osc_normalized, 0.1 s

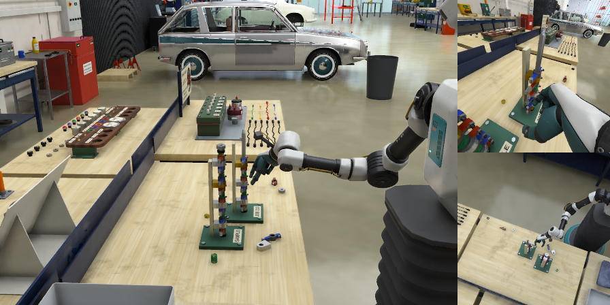R 507 -540 941, 49 6 -87, 12 -99 0, 29, tips 15 16 125, 15 77 126, 7 43 74, -10 40 66, -21 39 59. Base. Camera 475 1059 1587, 7 -94 -32, -100 -7 -1

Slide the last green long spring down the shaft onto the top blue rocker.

[0.035, 0.122, -0.066, 0.000, 0.001, 0.048, 0.58, 0.000, 0.000, 0.000, 0.000, 0.000, 0.000, 0.000, 0.000, 0.000, 0.000, 0.006, -0.005, 0.000, 0.000, 0.000, 0.000, 0.000, 0.000]
